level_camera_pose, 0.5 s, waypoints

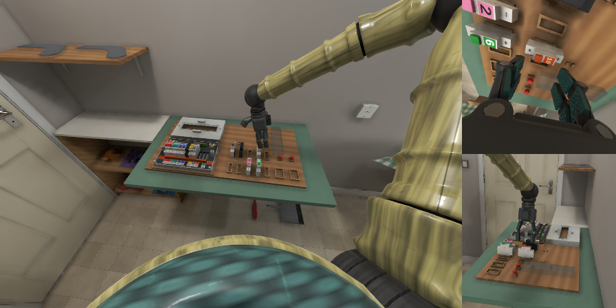R 158 500 577, 27 96 -4, 14 0 99, 60. Base. Head -12 46. Camera 627, 0 72 69, 100 0 0
R539625394527596496514500599060 B500500500 E500500

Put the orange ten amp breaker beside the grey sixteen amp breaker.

R540633395527596496514500599060
